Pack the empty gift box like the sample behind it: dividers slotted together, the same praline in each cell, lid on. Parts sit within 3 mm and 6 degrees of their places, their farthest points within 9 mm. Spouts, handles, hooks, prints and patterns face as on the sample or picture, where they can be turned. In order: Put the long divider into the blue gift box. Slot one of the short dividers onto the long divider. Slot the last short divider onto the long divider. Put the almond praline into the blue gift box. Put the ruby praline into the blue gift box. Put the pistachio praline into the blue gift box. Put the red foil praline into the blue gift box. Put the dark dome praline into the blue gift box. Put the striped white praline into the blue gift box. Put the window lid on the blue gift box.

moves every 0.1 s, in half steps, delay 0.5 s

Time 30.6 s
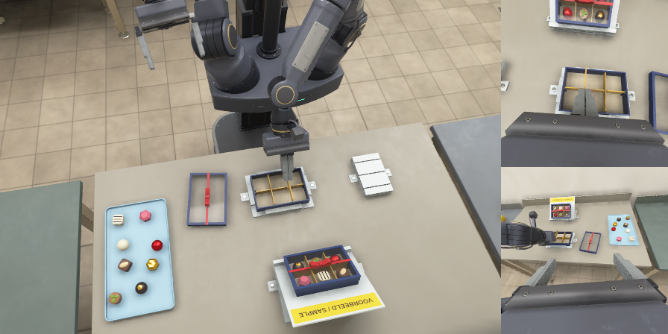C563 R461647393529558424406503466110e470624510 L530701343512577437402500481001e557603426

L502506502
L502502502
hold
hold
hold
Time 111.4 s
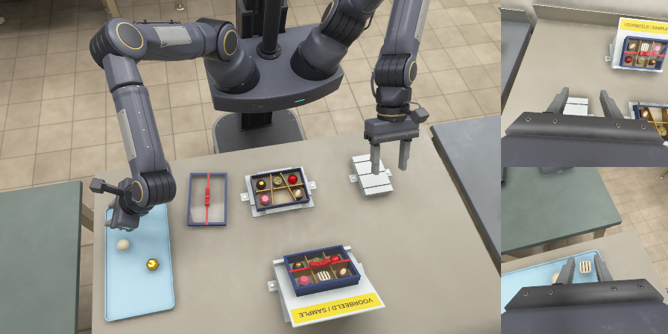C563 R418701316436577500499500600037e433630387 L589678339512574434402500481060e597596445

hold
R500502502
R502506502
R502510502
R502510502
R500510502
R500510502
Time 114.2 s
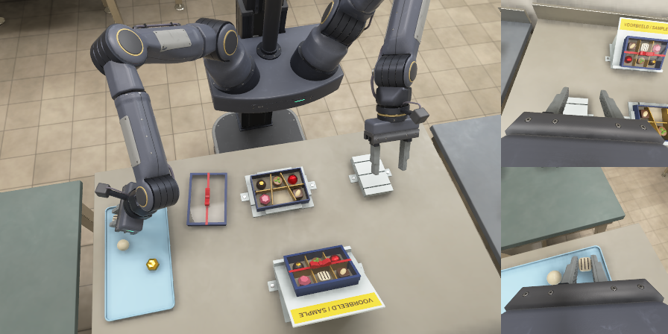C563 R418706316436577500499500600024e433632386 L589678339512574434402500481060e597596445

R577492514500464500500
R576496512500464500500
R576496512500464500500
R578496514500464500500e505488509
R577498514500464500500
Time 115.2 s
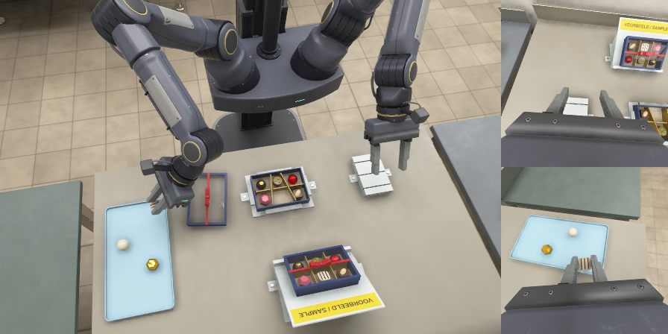C563 R448692320443576470453500588024e437618396 L589678339512574434402500481060e597596445

R578498514500464500500e505504491
R580500514500464500500
R581500516500464498500
R579500516500464498500
R577498514500464500500
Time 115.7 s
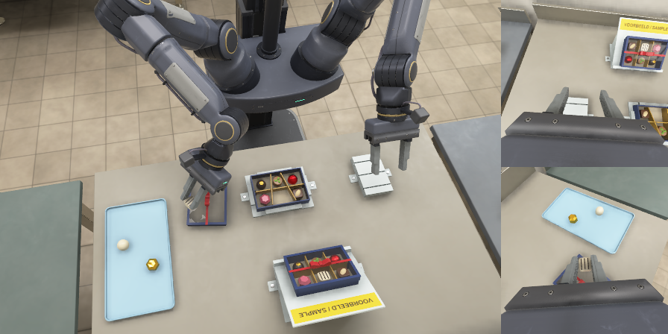C563 R469693323457576452425500566024e440615397 L589678339512574434402500481060e597596445

R581500516500464500500
R581500516500462500500e509514479
R577502516500464500500
R577502516500464498500
R577502516500464500500
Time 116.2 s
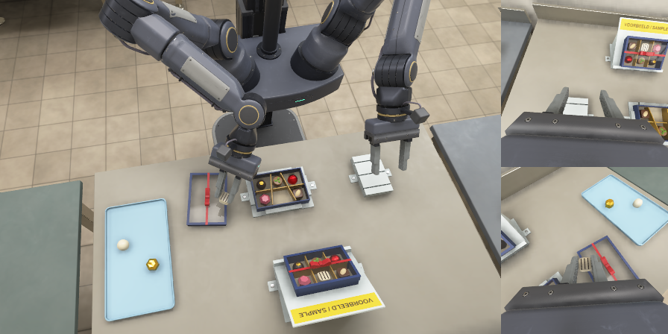C563 R491693326476576440407500537024e442616395 L589678339512574434402500481060e596596445

R573504517500466500500
R556508513500474498500
R538510509500482498500
R523516507500490500500e506518481
R511518505500496500500e504518483
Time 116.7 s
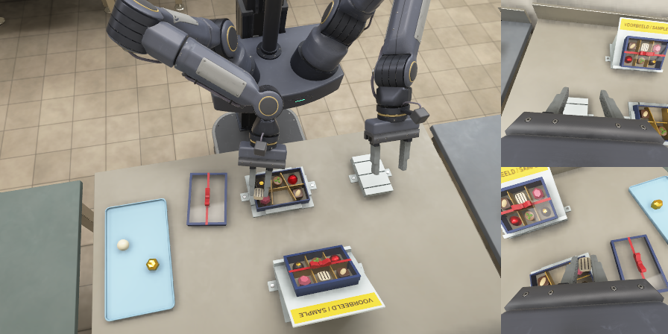C563 R512693329498577436400500504024e445618390 L589678339512574434402500481060e597596445

R504510503
R500502502500498500500
hold
hold
hold
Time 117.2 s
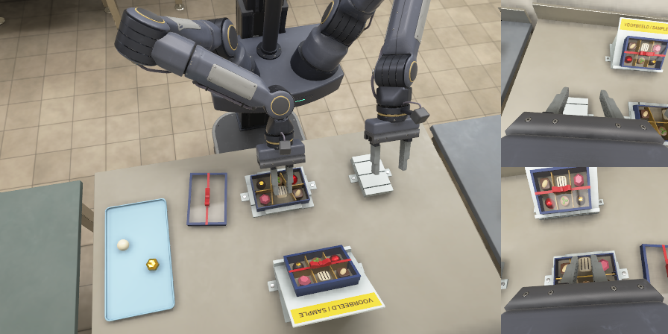C563 R526696331512577437402500482024e449622384 L589678339512574434402500481060e597596445

hold
hold
R498498500
hold
R498500502
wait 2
R500506502
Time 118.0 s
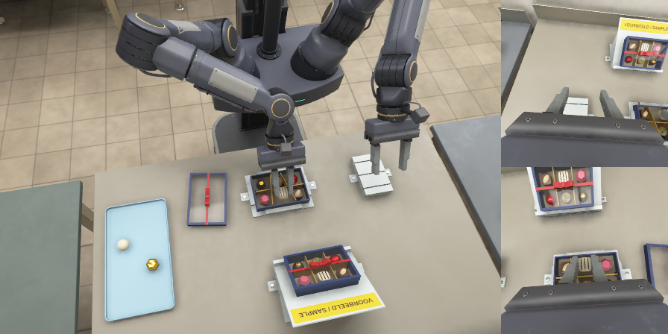C563 R527698332513577437402500480024e449623384 L589678339512574434402499481060e597596445

R500514502
R500518502
R498518502
R498516502
R500512502
R500510502
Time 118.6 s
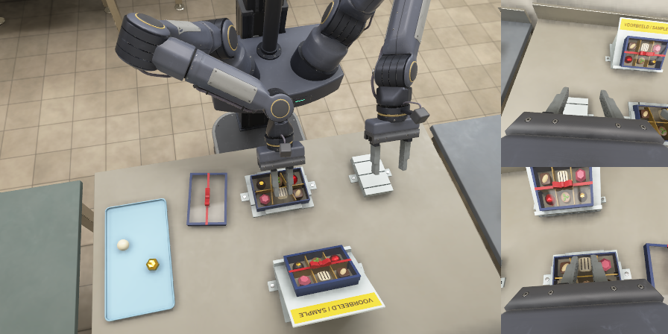C563 R527699331513577437402500480024e449623383 L589678339512574434402499481060e597596445

R500508502
R500506502
R500504502500500500503
hold
hold
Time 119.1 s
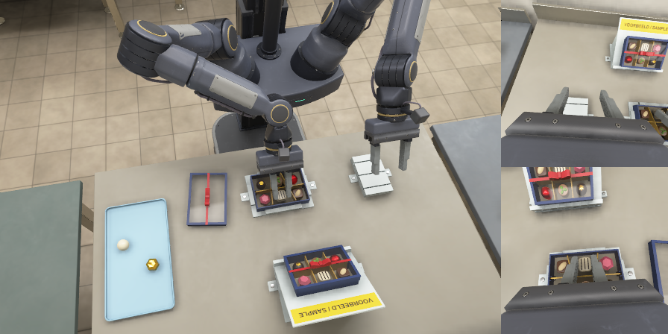C563 R527703331513577437402500480024e449625381 L589678339512574434402500481060e597596445

hold
hold
hold
hold
R498494502
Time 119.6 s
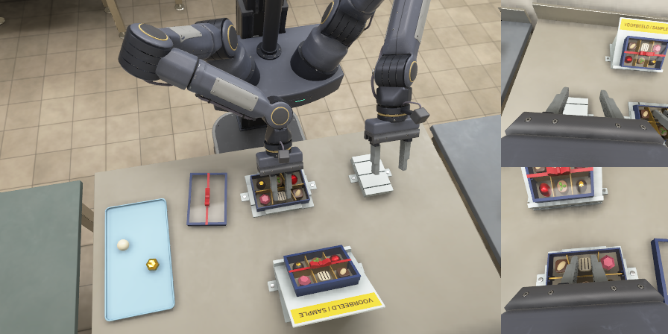C563 R527705331513577437402500480024e450626380 L589678339512574434402499481060e597596445

R498490502
R501480504
R499474506498500500473
R495474521
R491480540498500498500
R490486548e490484517
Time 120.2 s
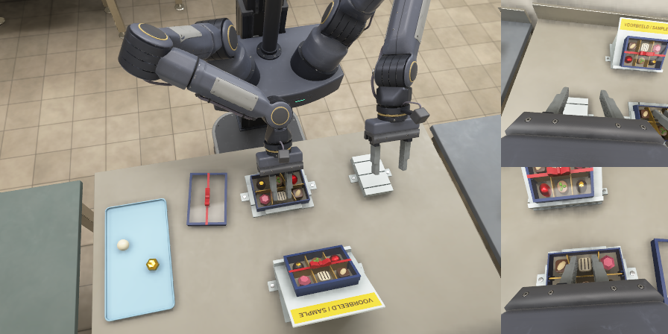C563 R526705331513577437402500480027e449626381 L589678339512574434402499481060e597596445

R488496548496500501500e494488513
R490502546496500501500e497490510
R493508539
R497512521
R499516508
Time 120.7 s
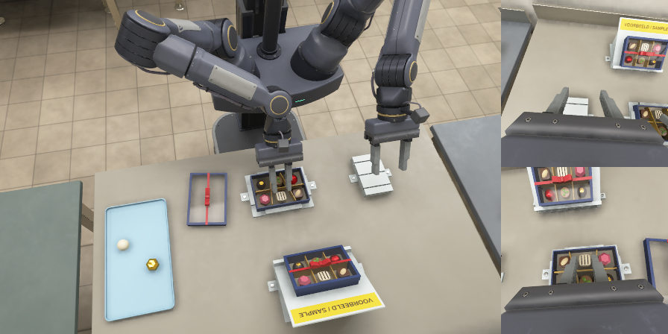C563 R526699336513576436402500480027e448621385 L589678339512574434402499481060e597596445

R500516502
R500514502
R498508502
R498502502498500500523
R500500502
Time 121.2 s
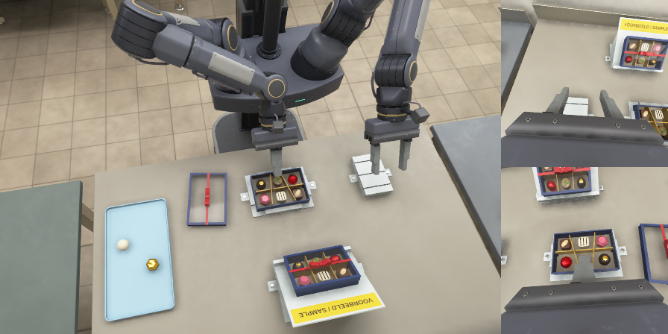C563 R524701346513574434402500480000e447619387 L589678339512574434402499481060e597596444

hold
hold
hold
hold
hold
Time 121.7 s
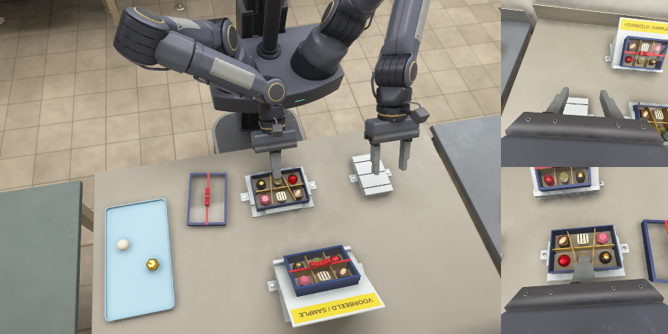C563 R523704346513574434402500480000e448621385 L589678339512574434402500481060e597596444

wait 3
R500494502
R500490502
R500478502
R498466502500502500537
R490460499500510500500
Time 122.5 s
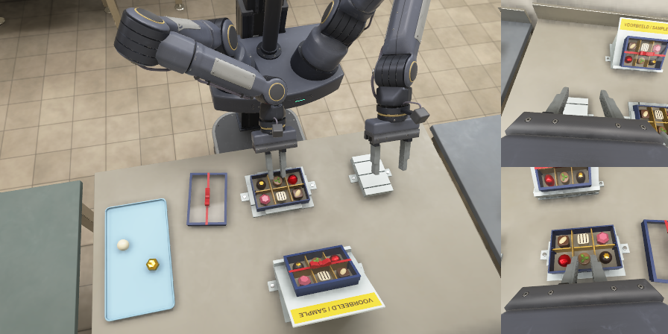C563 R524704346513574434402500480023e448621385 L589678339512574434402499481060e597596444

R479460495500520500500
R470472490502528500500
R464488489502534500500
R464496489500538500500e511504490
R464498489500538500500e512506486
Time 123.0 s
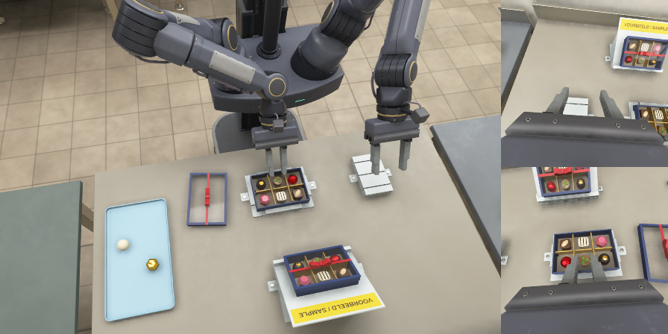C563 R523698346512574434402500482024e448618388 L589678339512574434402499481060e597596444

R462498489500536500500e511504489
R462496491500538500500
R464496491500538500500
R462498491500538500500
R462498491500536500500
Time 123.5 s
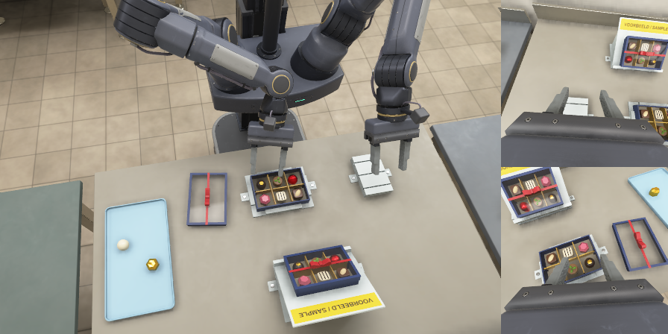C563 R515694343493575434401500511060e449615391 L589678339512574434402500481060e597596444

R462498491500536500500
R464498491500536500500
R465498493500536500500
R465500493500536500500e504514485
R465500493500536500500
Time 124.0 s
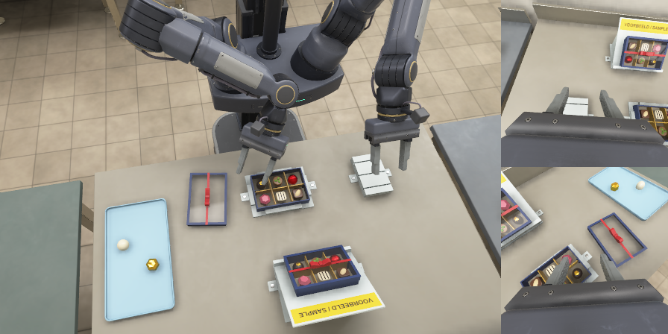C563 R504693340470575441411501545060e452616389 L589678339512574434402499481060e596596444

R465500493502536500500
R465500493500536500500
R465500493500538500500
R465500493500538500500
R465500493500536500500
